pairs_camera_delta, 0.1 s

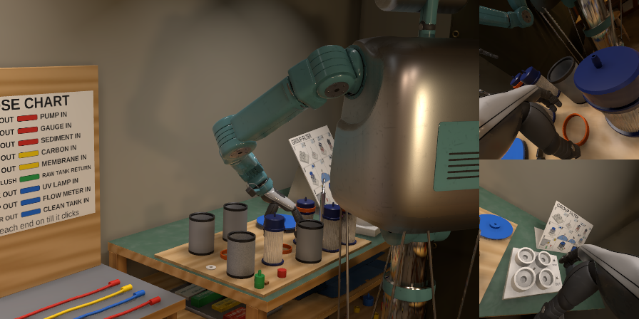R 480 9 2002, -3 98 21, -34 -21 92, 96, tips 15 -12 123, 21 106 124, 4 106 125. L 125 218 1845, -3 98 21, -100 -1 -10, 77, tips 15 -1 124, 24 -92 125, 6 -93 126. Base. Camera 658, 3 -98 -21

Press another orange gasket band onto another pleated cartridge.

L: position x=+0 y=+25 z=+6 grip=-1 thumb thumb_x=+0 thumb_y=-1 thumb_z=+0 index index_x=+0 index_y=+0 index_z=+1 middle middle_x=+0 middle_y=+0 middle_z=+0
